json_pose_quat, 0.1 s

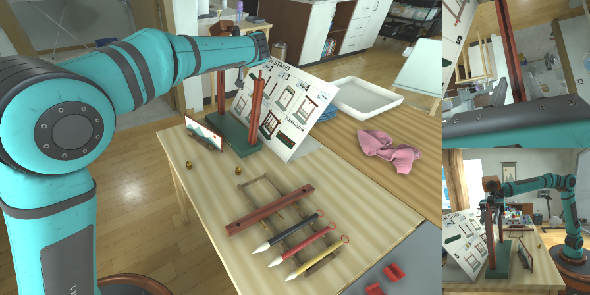R 899 237 252, 31 81 -50, -93 36 0, 40. Camera 250 -283 571, 58 47 -67, 62 -78 -1
{"arm": {"position": [0.899, 0.237, 0.252], "rotation": [0.411, -0.492, 0.713, 0.283], "gripper": 0.040}}

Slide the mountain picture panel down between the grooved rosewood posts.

{"arm": {"position": [0.897, 0.232, 0.269]}}
